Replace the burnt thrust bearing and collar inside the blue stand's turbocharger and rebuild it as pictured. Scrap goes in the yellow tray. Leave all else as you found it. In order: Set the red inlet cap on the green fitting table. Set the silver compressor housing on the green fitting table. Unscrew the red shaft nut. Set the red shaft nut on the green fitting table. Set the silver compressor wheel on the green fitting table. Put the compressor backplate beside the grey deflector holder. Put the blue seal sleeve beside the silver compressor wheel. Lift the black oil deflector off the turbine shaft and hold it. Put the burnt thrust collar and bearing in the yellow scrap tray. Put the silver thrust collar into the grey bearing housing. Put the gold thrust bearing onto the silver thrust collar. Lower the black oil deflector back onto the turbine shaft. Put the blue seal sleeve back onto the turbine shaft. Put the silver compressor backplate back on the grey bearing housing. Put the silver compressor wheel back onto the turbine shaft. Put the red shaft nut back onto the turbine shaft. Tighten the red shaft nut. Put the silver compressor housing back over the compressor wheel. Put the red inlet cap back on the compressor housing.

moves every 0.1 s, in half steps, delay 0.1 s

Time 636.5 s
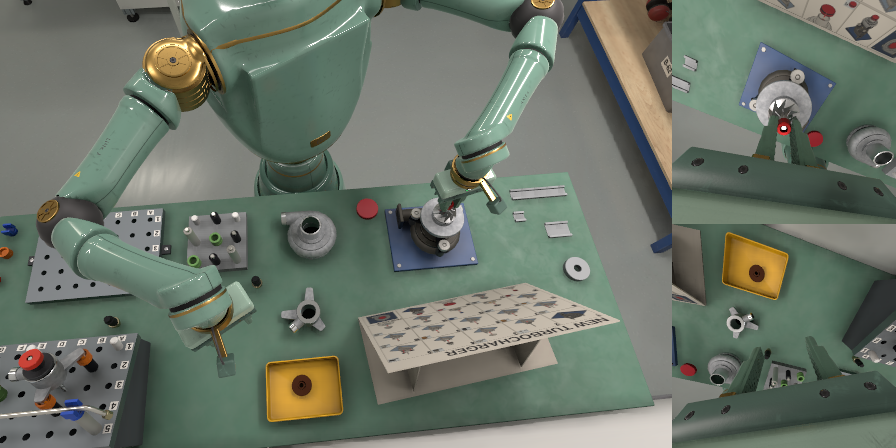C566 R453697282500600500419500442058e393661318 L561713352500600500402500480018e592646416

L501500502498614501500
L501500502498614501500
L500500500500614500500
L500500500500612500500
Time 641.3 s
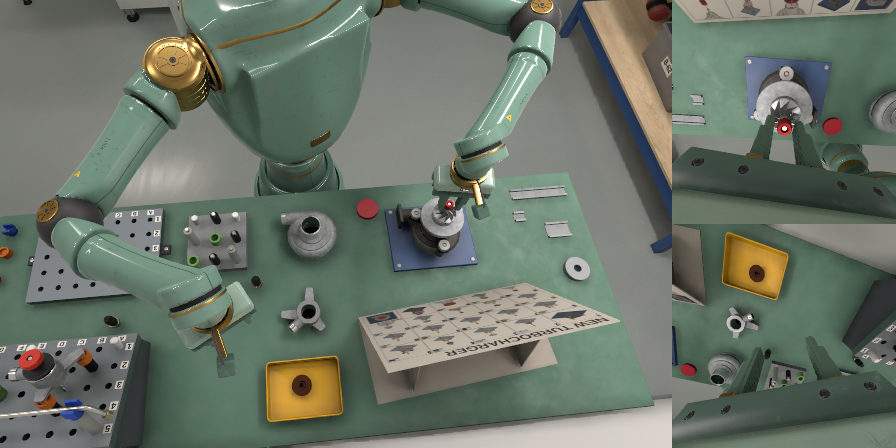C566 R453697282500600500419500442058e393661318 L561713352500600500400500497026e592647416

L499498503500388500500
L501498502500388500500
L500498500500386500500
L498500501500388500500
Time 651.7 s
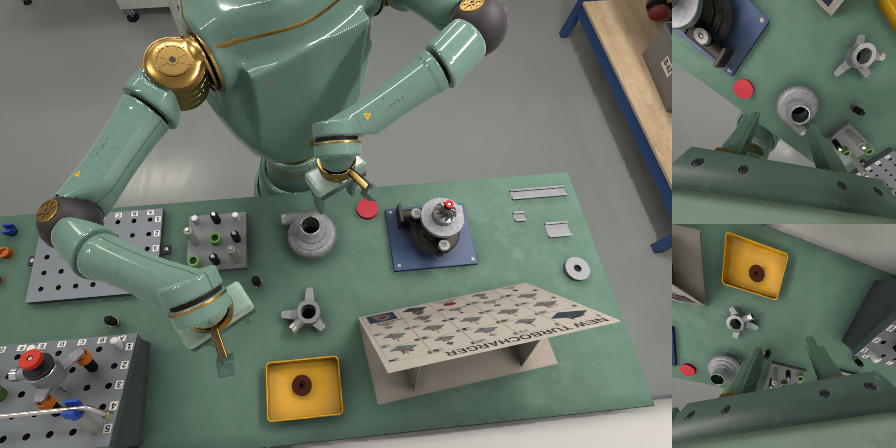C566 R453697282500600500419500442058e393661318 L497706351501600500417501444066e554627389

L442582500
L457592501
L477582501e484568483
L492560501e502566490
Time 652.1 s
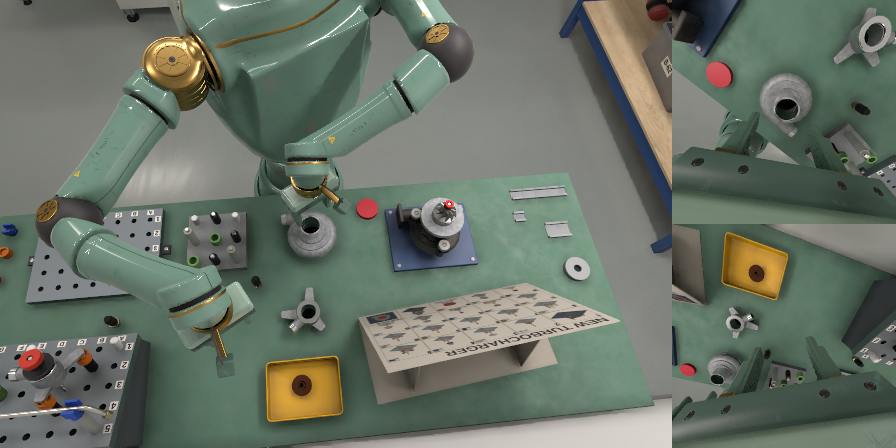C566 R453697282500600500419500442058e393661318 L485722351501600501419501441066e543637382

L498534501
hold
hold
hold
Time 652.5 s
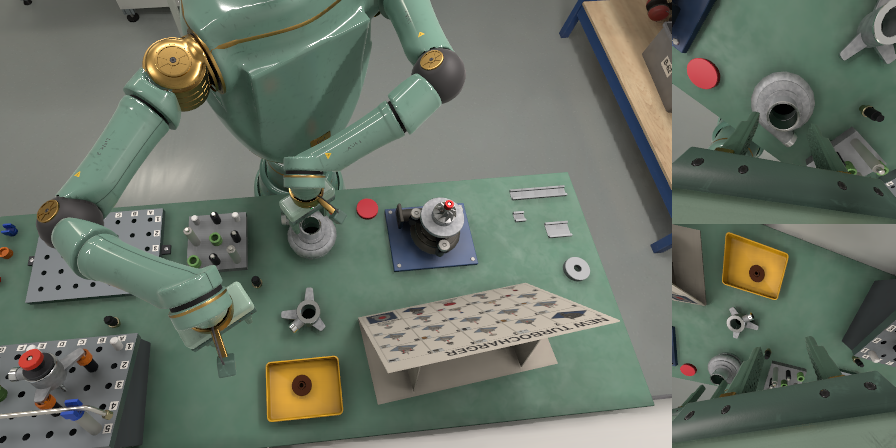C566 R453697282500600500419500442058e393661318 L484730351500600500419500442066e543646381

hold
hold
L503498501
hold
hold
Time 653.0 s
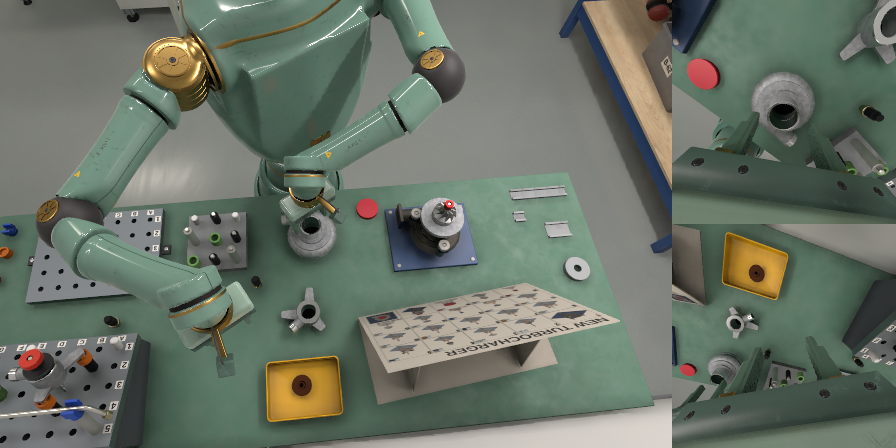C566 R453697282500600500419500442058e393661318 L484730351500600500419500442066e543646381

hold
L501518502
L501538502e504538498
L501548502e506558500
L503548501e507562501
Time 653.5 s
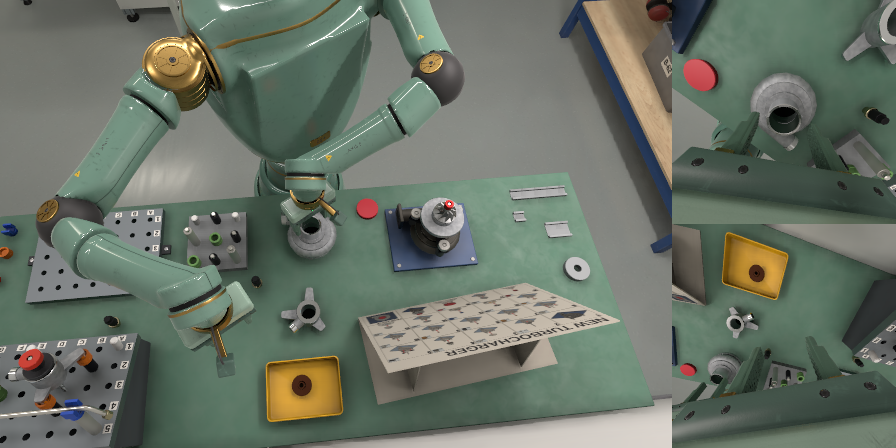C566 R453697282500600500419500442058e393661318 L484734351500600500419500442066e543649381

L501538502e506550504
L500524500e503534503
L500510500e503516503
hold
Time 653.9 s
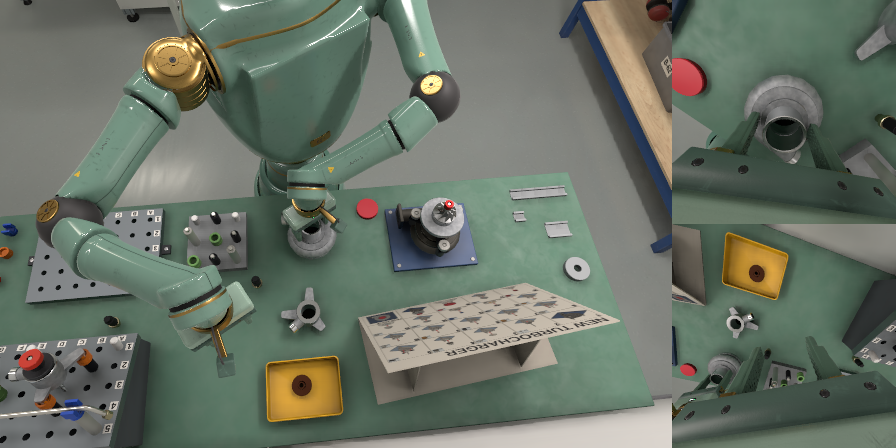C566 R453697282500600500419500442058e393661318 L485742351500600500419500442066e544660381

hold
L499500503500500500473
hold
hold
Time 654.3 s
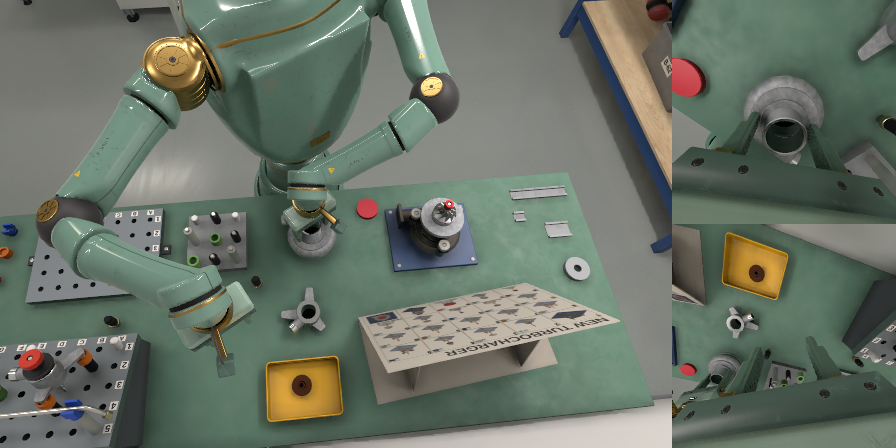C566 R453697282500600500419500442058e393661318 L485743351500600500419500442061e544661381

hold
hold
hold
L500476500
L500450500
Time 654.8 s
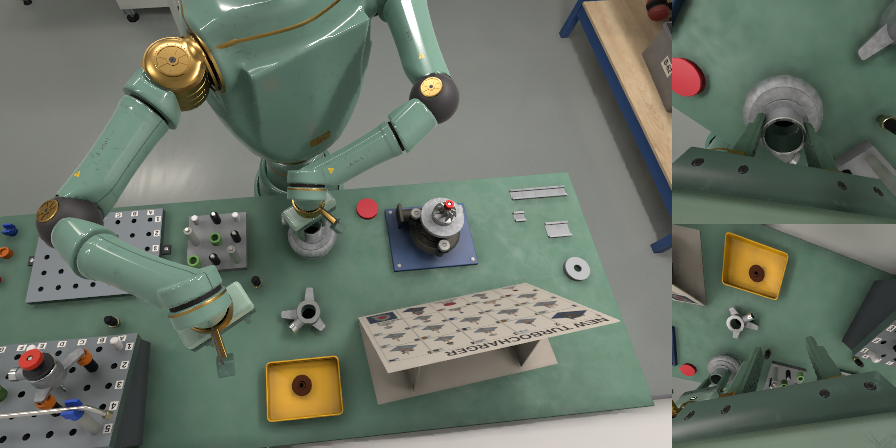C566 R453697282500600500419500442058e393661318 L485743351500600500419500442050e544661381

L500418500
L503396501
L506386500
L515386500
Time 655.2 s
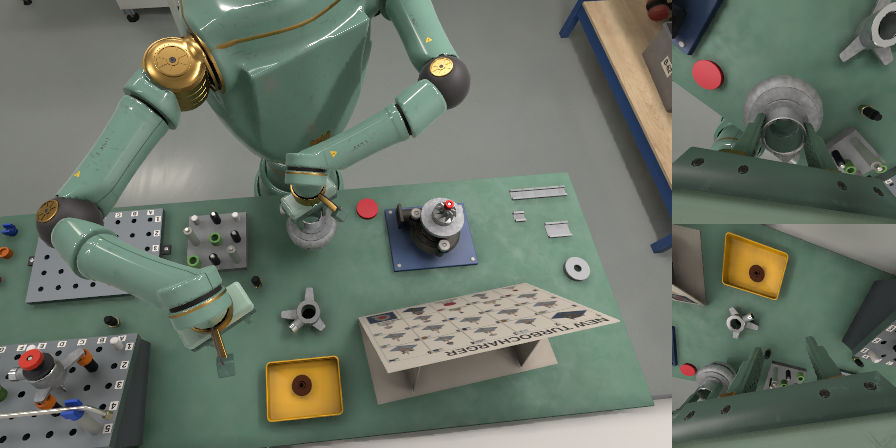C566 R453697282500600500419500442058e393661318 L485725351500600500419500442050e546650382

L526392500
L539396501
L555404501
L567414500
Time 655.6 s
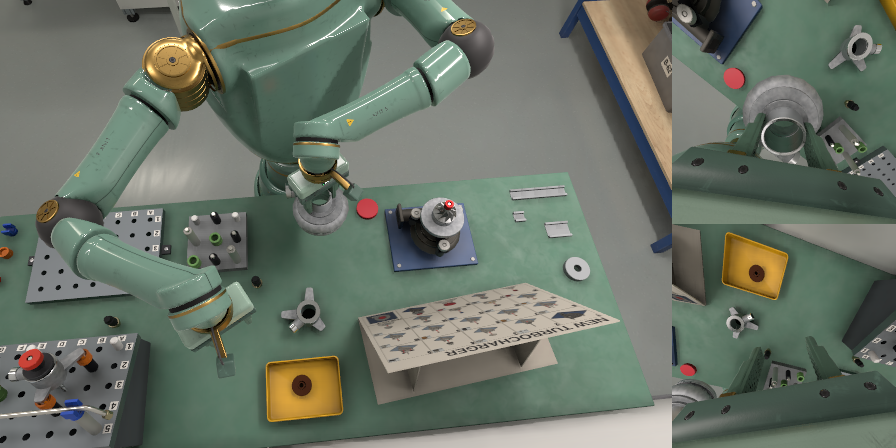C566 R453697282500600500419500442058e393661318 L492704351500600500419500442050e552635385

L581428501e563468541
L591442501
L600458502
L605472502
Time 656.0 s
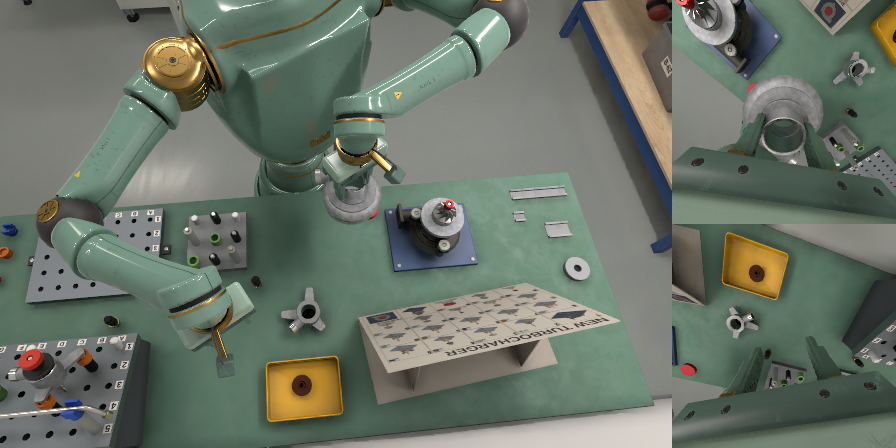C566 R453697282500600500419500442058e393661318 L510691351500600500419500442050e565628394

L607484503500500500500
L607492503
L609494502
L609494502
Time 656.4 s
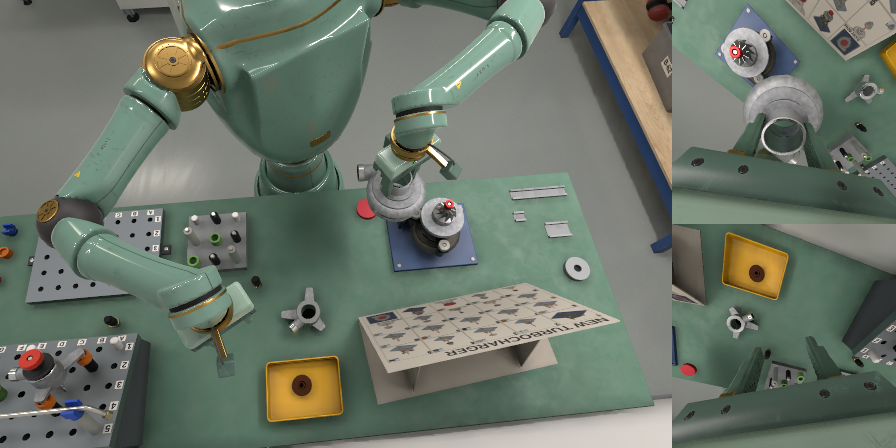C566 R453697282500600500419500442058e393661318 L532689351500600500418500442050e579628405

L609496502
L603500503
L588514503e533530532
L564534504
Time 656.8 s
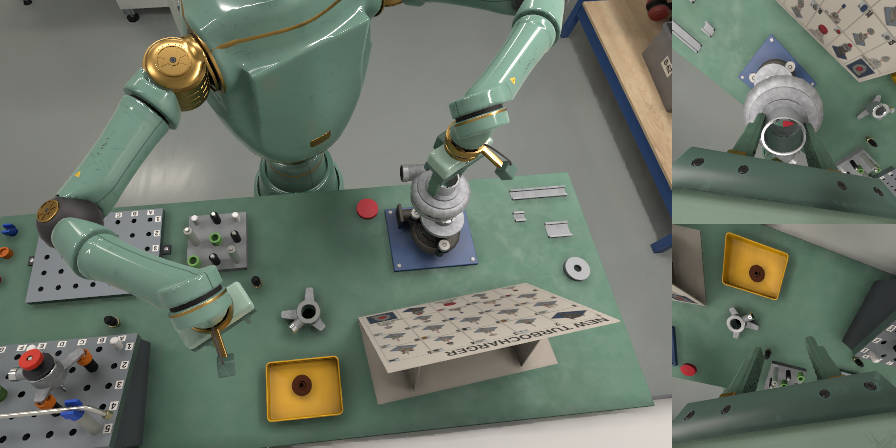C566 R453697282500600500419500442058e393661318 L555689352500600500418500442050e588632415

L533558501
L510572502
L499570503
L496556502
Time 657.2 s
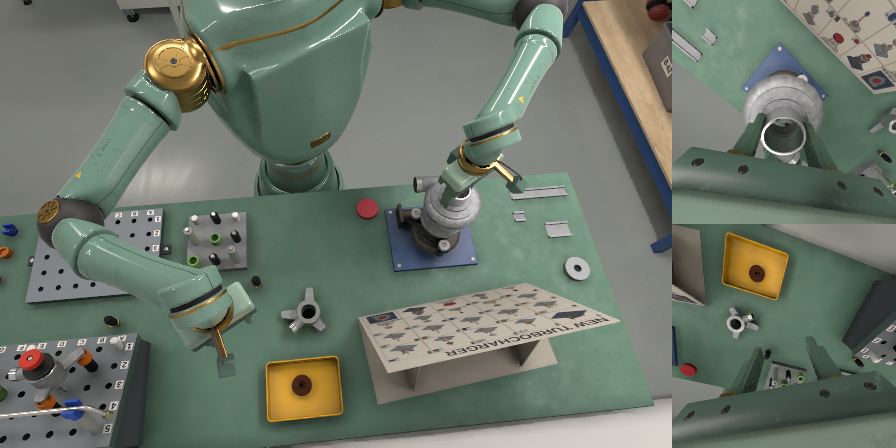C566 R453697282500600500419500442058e393661317 L561703352500600500419500442050e592642417

L496528502
L497506503
hold
hold
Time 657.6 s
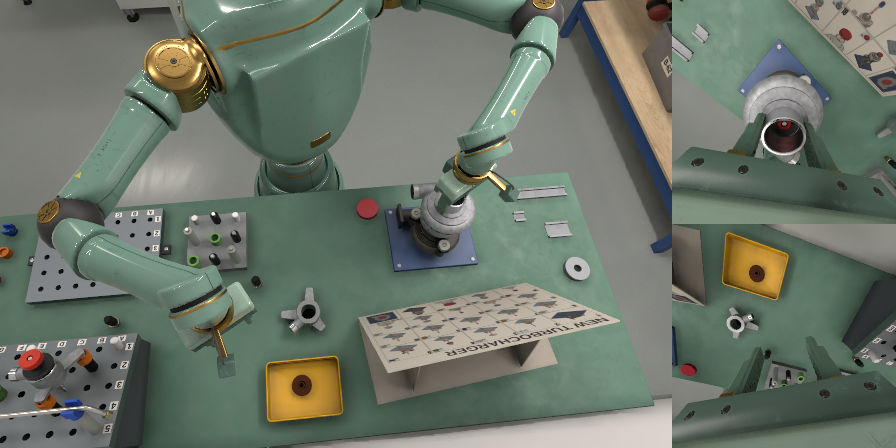C566 R453697282500600500419500442058e393661317 L561709352500600500419500442050e593647417

hold
hold
L498494501
hold
L498494501
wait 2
L499500503
L497508503
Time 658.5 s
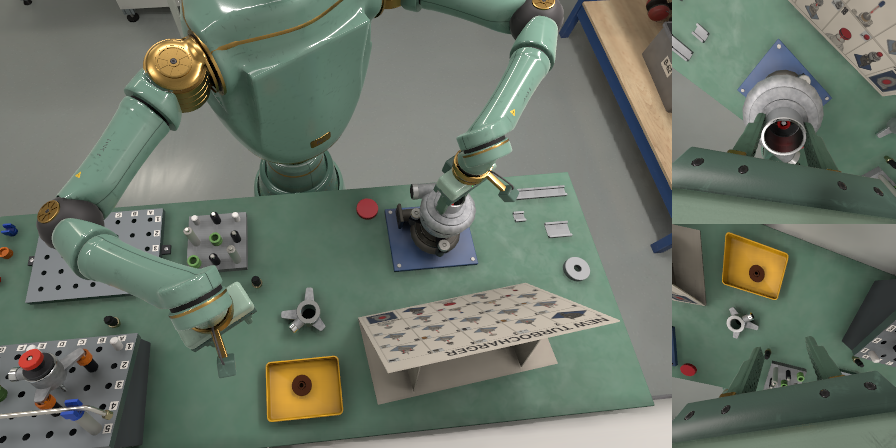C566 R453697282500600500419500442058e393661317 L561709352500600500419500442050e593647417

L499510503
L498510501
L498510501
L499510503
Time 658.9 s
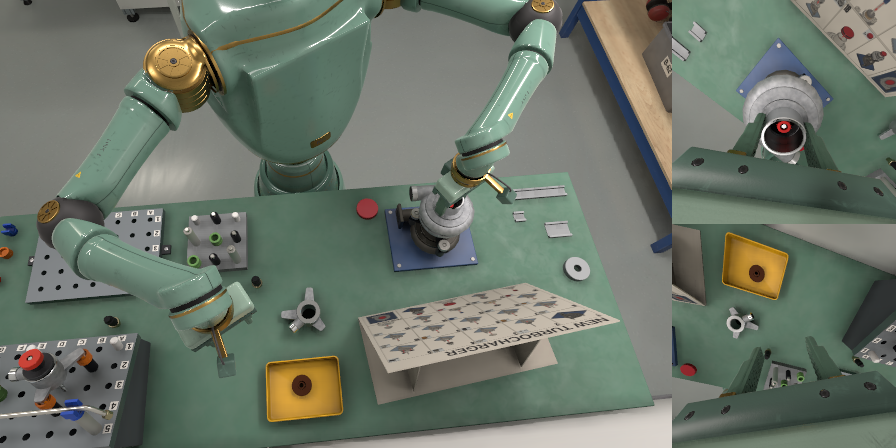C566 R453697282500600500419500442058e393661317 L561712352500600500419500442050e593648417

hold
hold
hold
L498504501
L498512501
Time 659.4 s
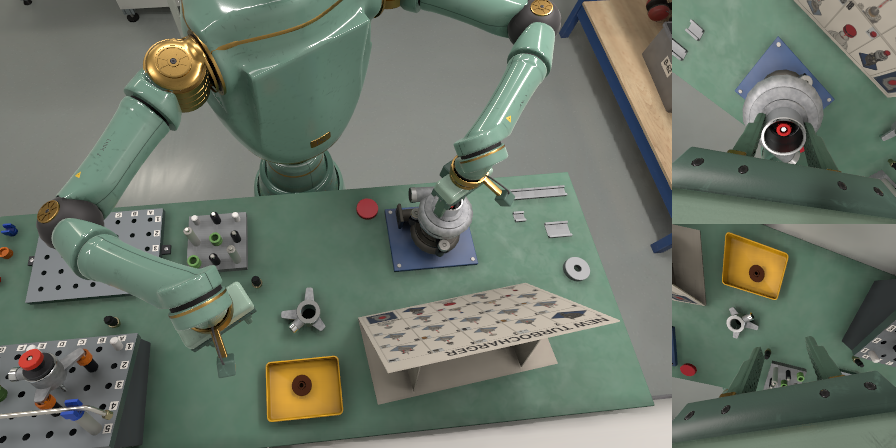C566 R453697282500600500419500442058e393661317 L561713352500600500419500442050e593649416

L499518503
L499522503
L499524503
hold
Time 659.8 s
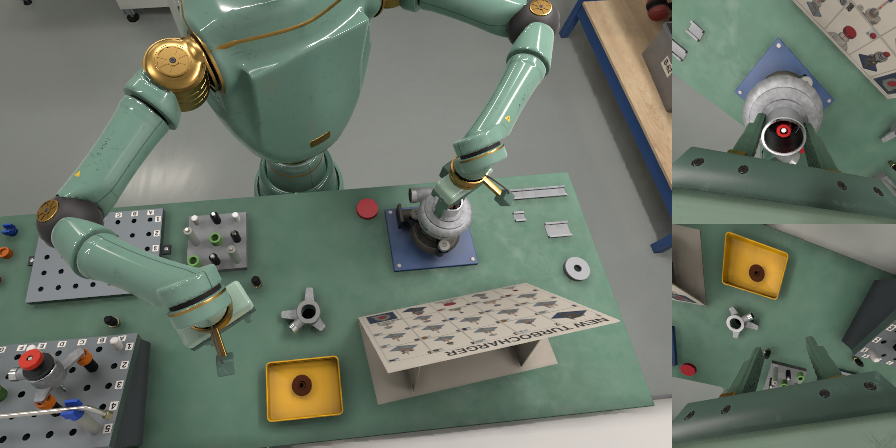C566 R453697283500600500419500442058e393661317 L561714352500600499419500442050e593650416

hold
L499510503
L499498503
L499494503
L499490503
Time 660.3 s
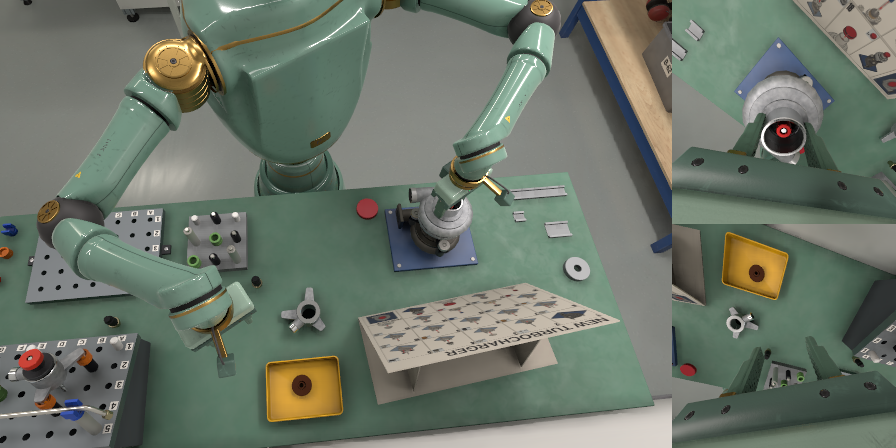C566 R453697282500600500419500442058e393661317 L561714352500600499419500441050e593649416

hold
hold
L498494501500502500516
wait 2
L499500503
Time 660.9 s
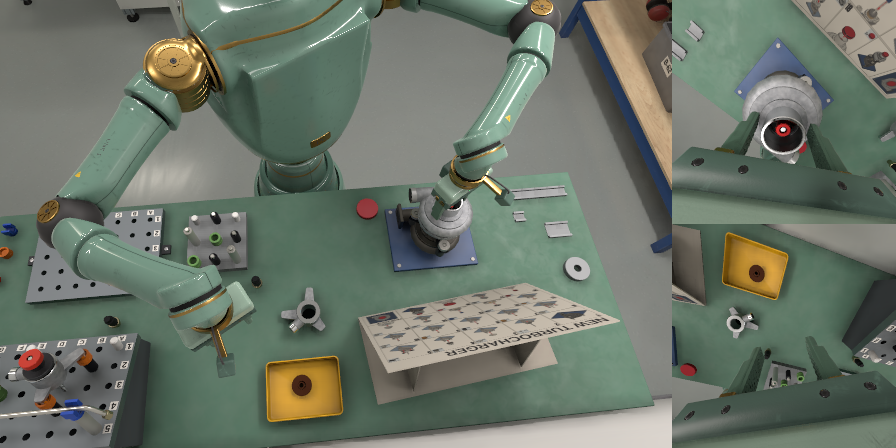C566 R453696282500600500419500442058e393661317 L561713352500600499419500442066e593649416

hold
hold
hold
L501484502
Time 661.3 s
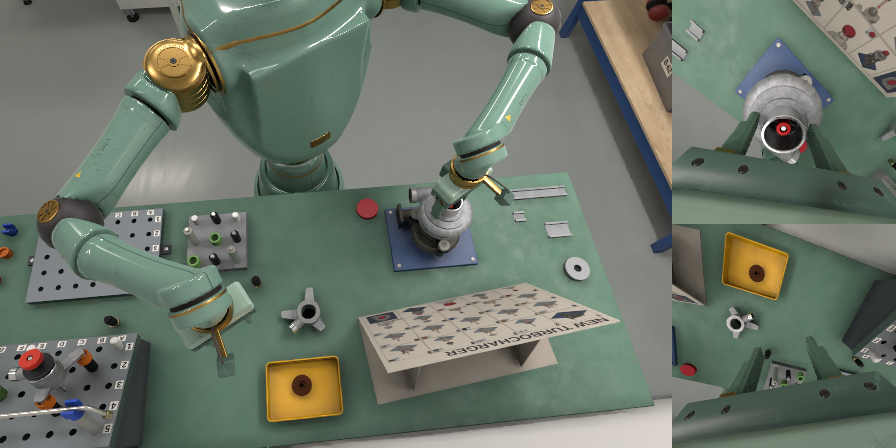C566 R453697282500600500419500442058e393661317 L561713352500600500419500442066e593649416

L500468500
L498448501
L496434502500500500506
L480436510
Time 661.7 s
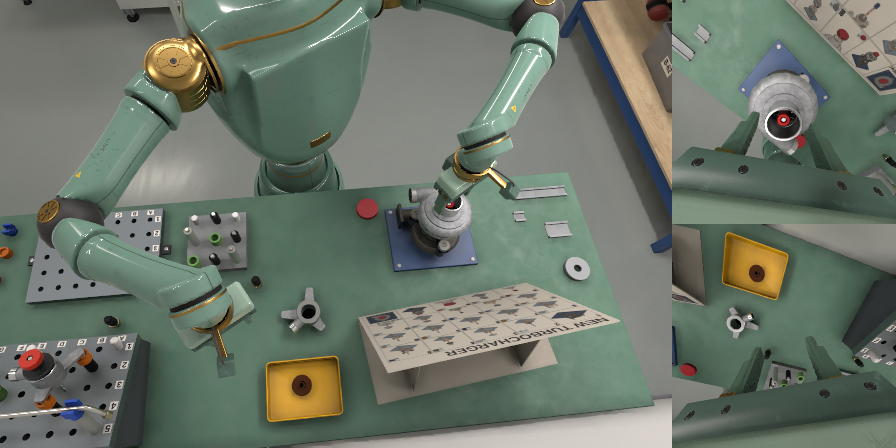C566 R453697282500600500419500442058e393661317 L560703352500600499419500442072e593643417

L457452522
L431476533
L415496541
L410516544e489498483
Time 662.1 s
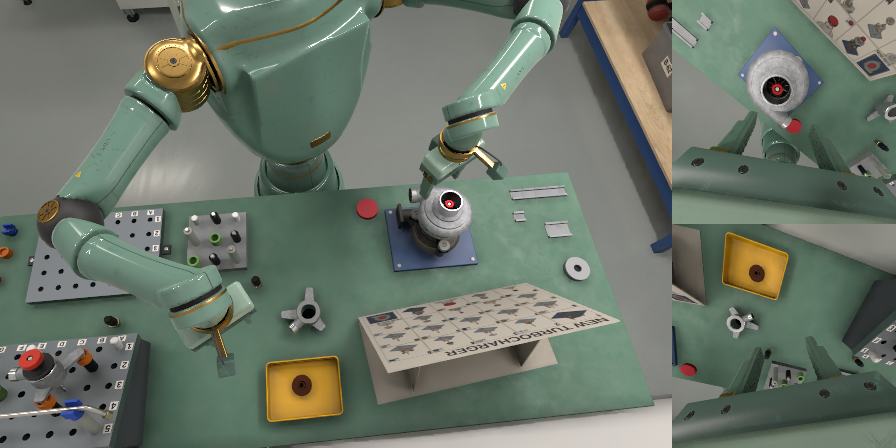C566 R453697282500600500419500442058e393661317 L550697357500600499419500442072e591637417

L410530544
L417548541
L428564536
L441578529
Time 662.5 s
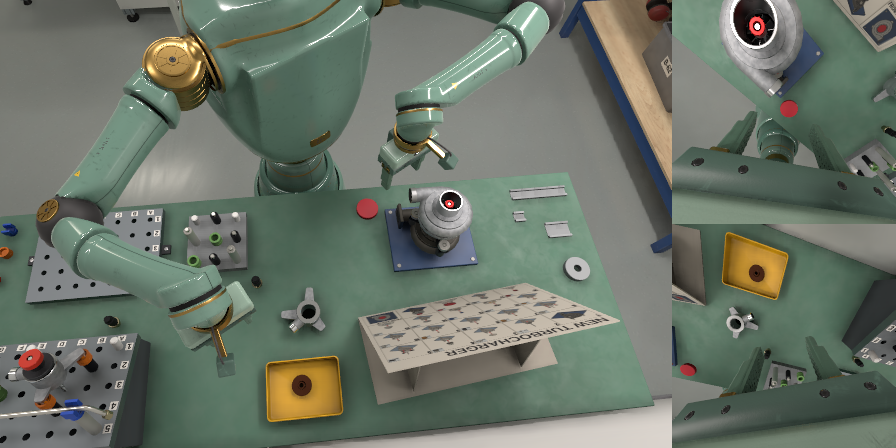C566 R453697282500600500419500442058e393661318 L532705366501600499419500442072e588637412

L452588524
L464592517e485570474
L473598513e488578481
L482600509e489580489
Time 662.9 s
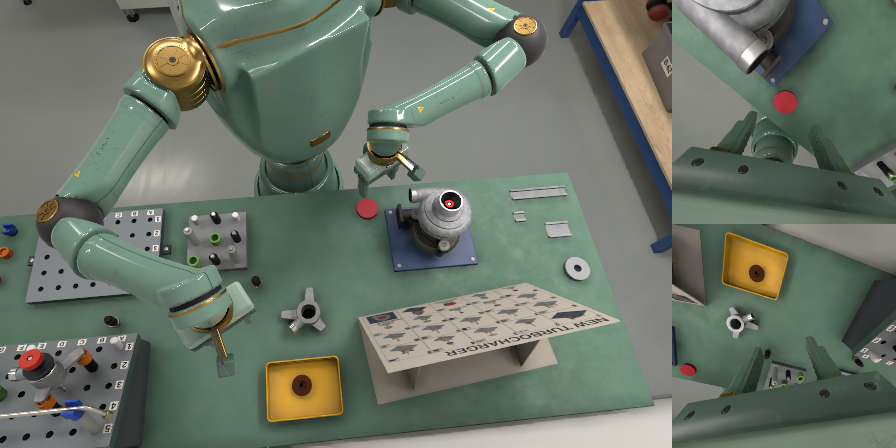C566 R453697282500600500419500442058e393661318 L522724370500600500419500442072e584649405

L490598506
L495580504
L499558503
L501530502
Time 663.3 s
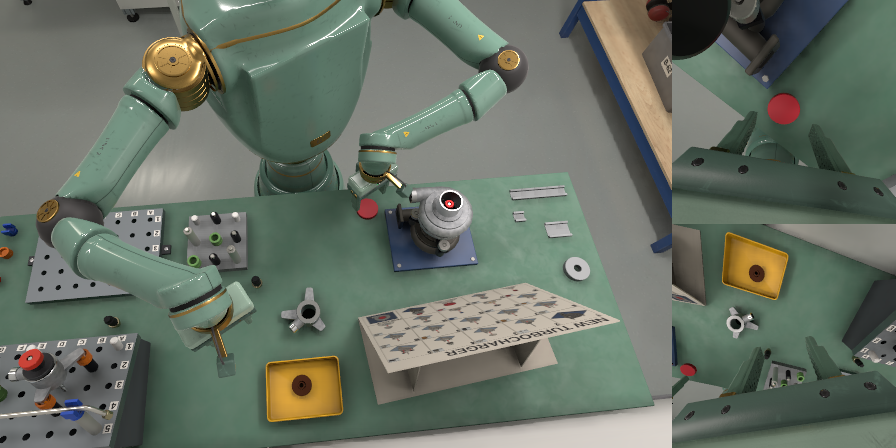C566 R453697282500600500419500442058e393661318 L520743371500600500419500442072e581664403

L501510502500500500500
L500500500
hold
L500502500
L500516500
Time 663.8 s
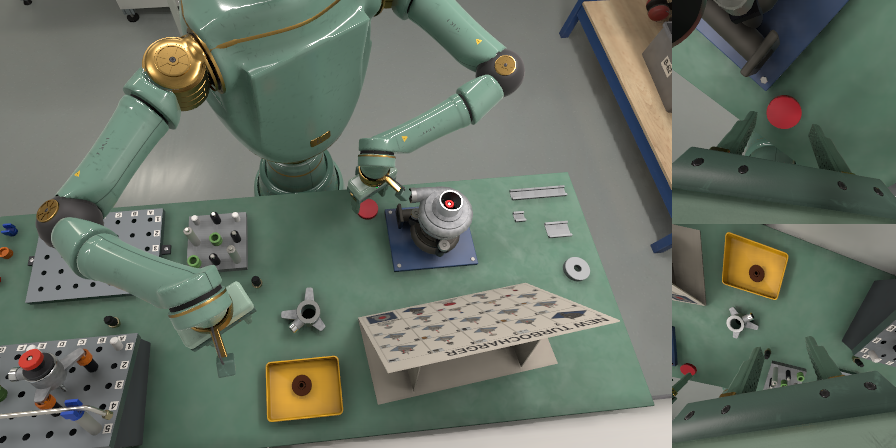C566 R453697282500600500419500442058e393661318 L520745371500600500419500442072e581667403

L500530500
L501540502
L502540499
L500530500
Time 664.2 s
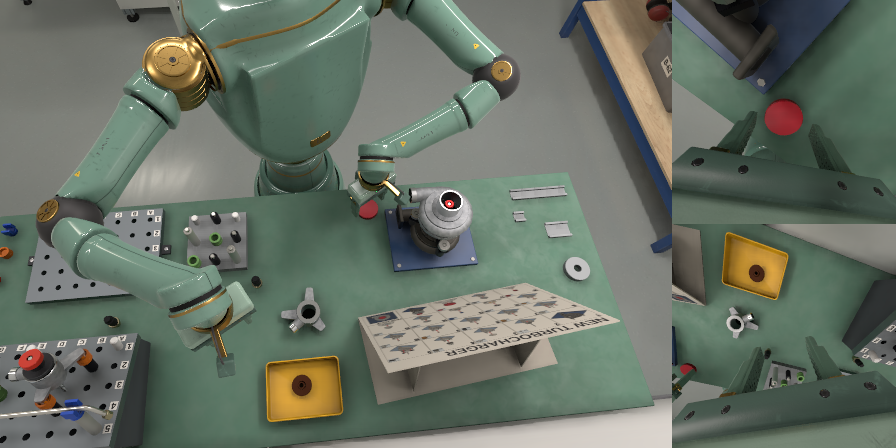C566 R453697282500600500419500442058e393661318 L520752371500600500419500442072e580672404

L500520500
L501510502
hold
hold
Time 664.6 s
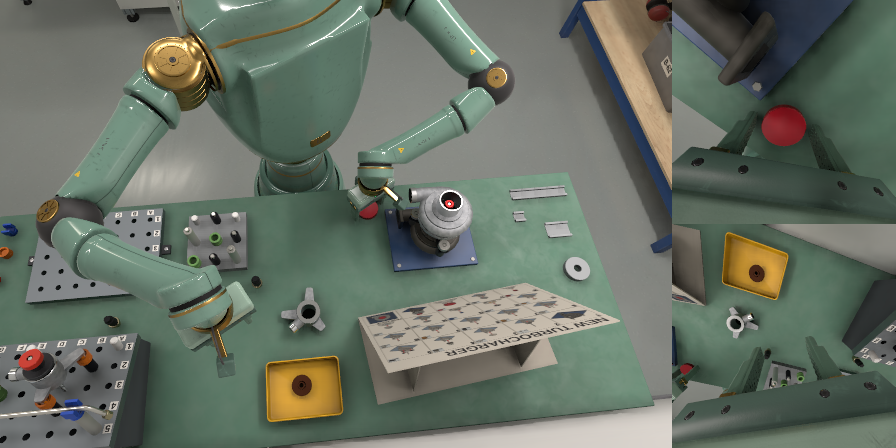C566 R453697282500600500419500442058e393661318 L520756371500600500419500442072e579674404

L500500500500500500471
hold
L498498501
hold
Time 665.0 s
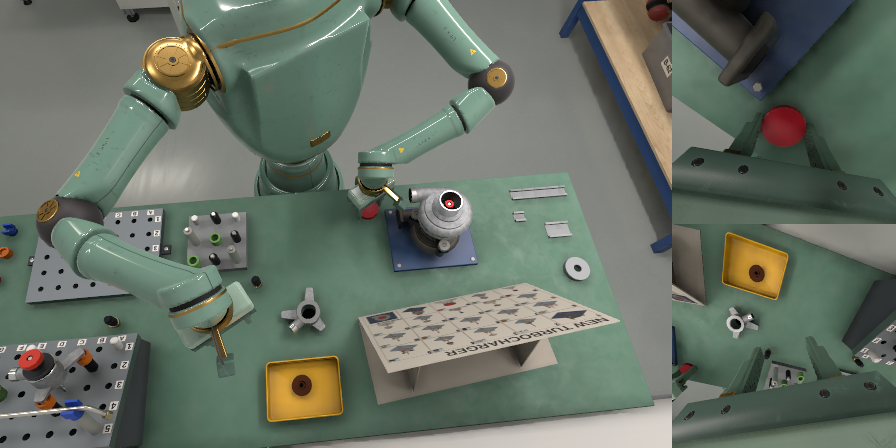C566 R453697282500600500419500442058e393661318 L520756371500600500419500442055e579675404

hold
hold
L500476500
L500450500
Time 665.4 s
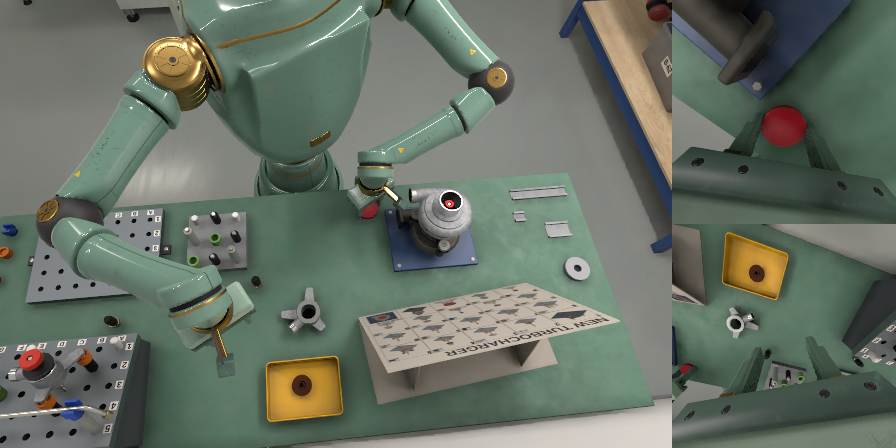C566 R453697282500600500419500442058e393661318 L520756371500600500419500442055e579674404

L500422500
L502402499
L507394497
L511392495
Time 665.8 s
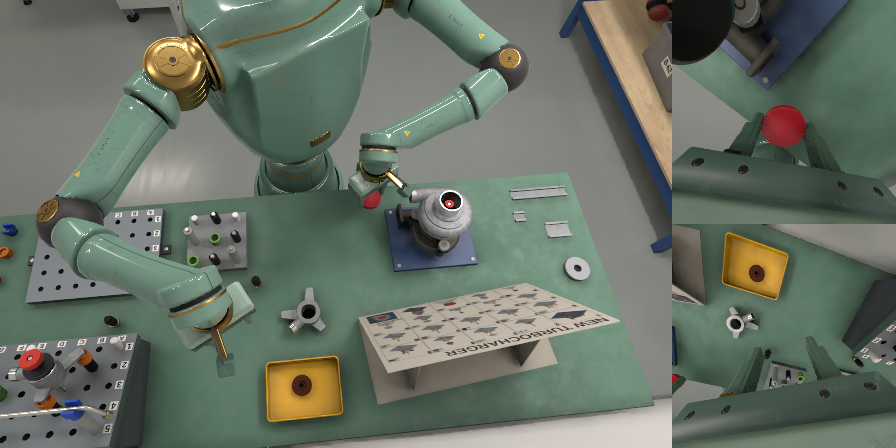C566 R453697282500600500419500442058e393661318 L521738371500600499419499442055e582663403

L520394492e514426514
L528396489e515430522
L540402481e519436529
L553408476
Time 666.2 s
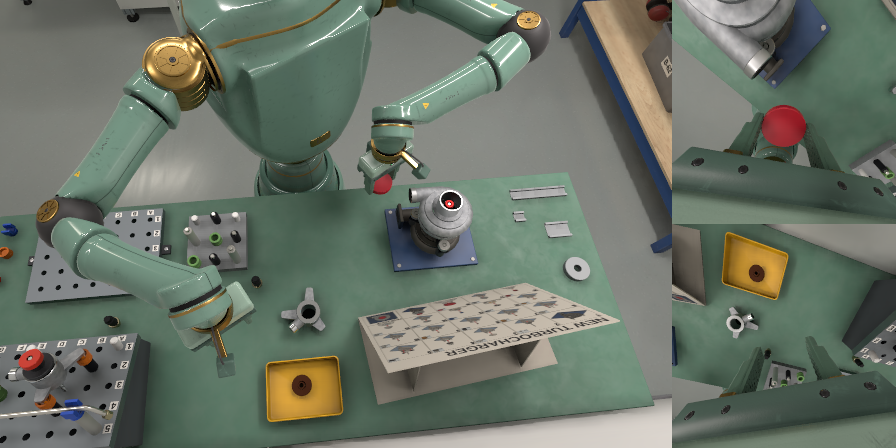C566 R453697282500600500419500442058e393661318 L525716369500600500418500442055e585647406

L567424468
L578438463
L587456460
L593472457
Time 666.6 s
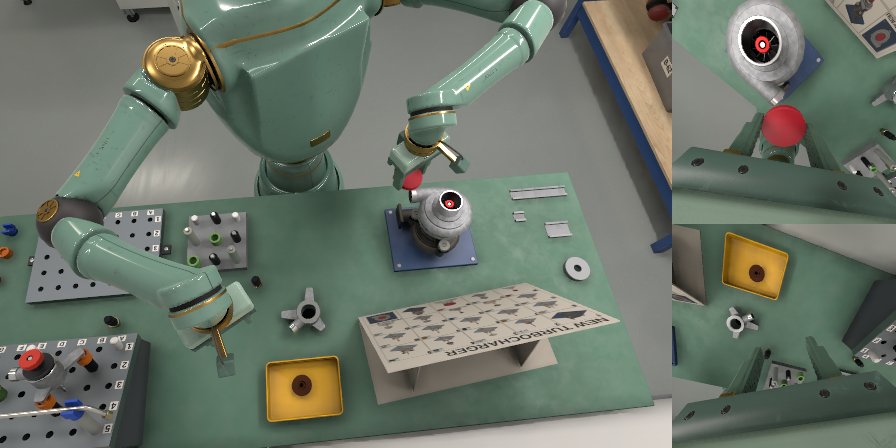C566 R453697282500600500419500442058e393661318 L540701362500600500419500442055e589637413

L595492457
L585510460
L558528474
L528536489
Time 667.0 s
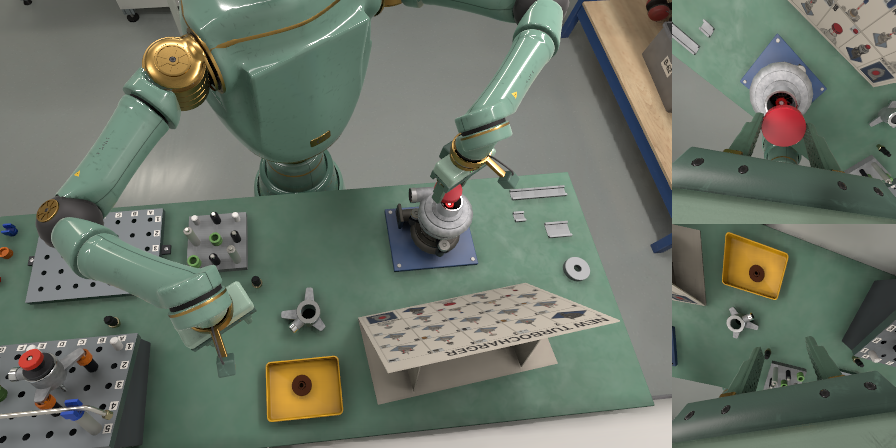C566 R453697282500600500419500442058e393661318 L559700353499600501419500442055e592639417

L507526497
hold
L498502501
hold
